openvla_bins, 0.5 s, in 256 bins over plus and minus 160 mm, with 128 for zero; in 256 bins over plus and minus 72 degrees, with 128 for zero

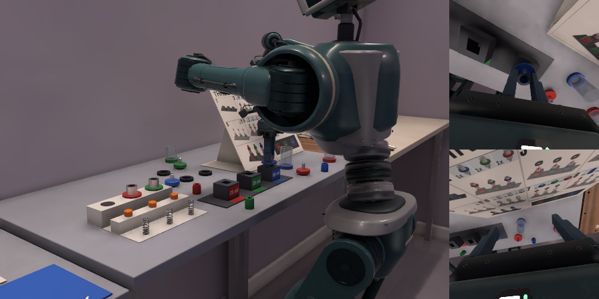R 160 -167 1588, -1 97 22, 60 -18 78, 110. L 138 22 1393, -1 97 22, 38 -20 90, 25. Base. Camera 406, 0 -98 -22

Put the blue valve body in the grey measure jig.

128 128 128 128 128 128 255 128 136 130 128 128 128 1 128 128 128
